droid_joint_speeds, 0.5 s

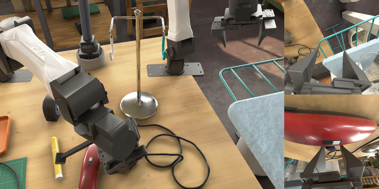R joints 44 64 32 69 65 -56, 427 107 734, -12 46 -88, -97 -24 1, 46. L joints -24 -18 97 86 94 -46, 226 423 941, 22 17 -96, 33 91 24, 75. Camera 737 144 1288, -70 4 -71, 6 100 0

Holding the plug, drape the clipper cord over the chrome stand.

[0.01, 0.00, 0.01, -0.04, -0.03, 0.01, 0.45, 0.00, 0.00, 0.00, 0.00, 0.00, 0.00, 0.00]
